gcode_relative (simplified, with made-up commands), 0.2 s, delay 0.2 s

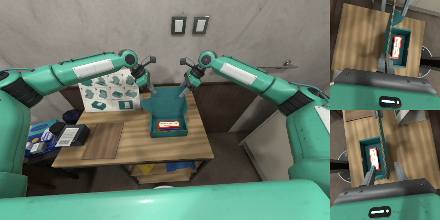R 621 -120 249, -1 50 -87, 100 0 -1, 50. L 625 28 259, -1 -50 -87, -100 0 1, 2. Base. Camera 135 -5 646, 67 -4 -75, -5 -100 0

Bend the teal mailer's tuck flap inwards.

T1 G91 G1 X0.2 Y-0.2 Z0.2 A0.0 B0.0 C0.0 S0.0
T2 G91 G1 X0.0 Y0.0 Z0.0 A0.0 B0.0 C0.0 S0.0
